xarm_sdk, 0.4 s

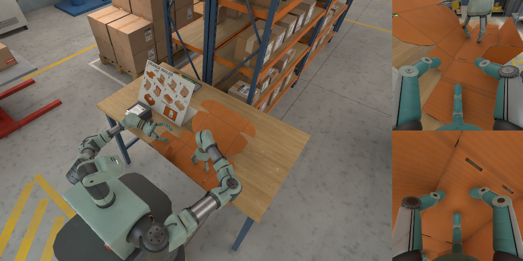R 535 -51 818, -1 0 -100, -100 2 1, 58, tips 0 -36 147, 34 15 147, -33 17 147. L 531 219 862, 35 -89 -29, -80 -45 40, 73, tips 0 45 147, 39 -23 146, -38 -21 147. Base. Camera -48 -450 1952, 51 39 -76, 62 -78 1
right.set_servo_cartesian([535.1, -50.9, 817.7, 179.7, 0.0, -91.1])
right.set_gripper_position(345)
right.move_thumb(0.0, -36.1, 146.6)
right.move_index(34.5, 15.0, 146.5)
right.move_middle(-32.7, 16.9, 146.6)
left.set_servo_cartesian([531.4, 219.2, 861.8, 126.4, -60.4, -11.0])
left.set_gripper_position(436)
left.move_thumb(0.0, 45.0, 146.5)
left.move_index(39.0, -22.5, 146.4)
left.move_middle(-37.7, -21.2, 147.1)
base.move(0.0, 0.0, 0.0)

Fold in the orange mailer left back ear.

right.set_servo_cartesian([534.7, -52.7, 805.9, 180.0, 0.0, -91.0])
right.set_gripper_position(363)
right.move_thumb(0.0, -35.7, 146.8)
right.move_index(34.8, 14.7, 147.7)
right.move_middle(-33.3, 22.0, 147.8)
left.set_servo_cartesian([625.3, 202.1, 857.6, 140.3, -63.9, -16.6])
left.set_gripper_position(445)
left.move_thumb(0.0, 44.8, 146.5)
left.move_index(39.6, -21.9, 146.5)
left.move_middle(-39.2, -22.7, 145.9)
base.move(-0.1, 0.0, 0.0)
